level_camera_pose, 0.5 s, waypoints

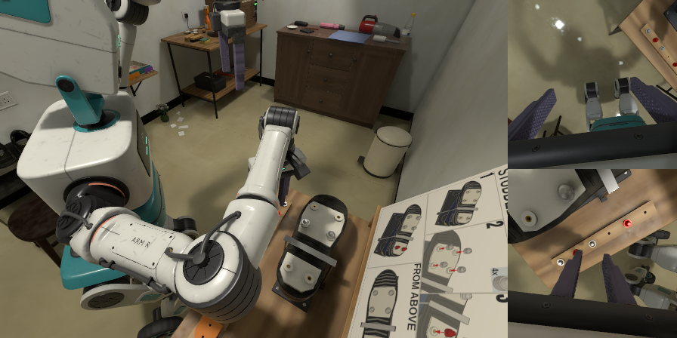R 52 511 391, 0 100 0, -94 0 -33, 35. L -64 273 677, 0 100 0, 36 0 -93, 128. Base. Camera 660, 0 70 72, 100 0 0
R513628348500600500406500467035 L484568419500600500536500407128 B500500500

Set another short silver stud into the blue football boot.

R513645348500600500448499415035
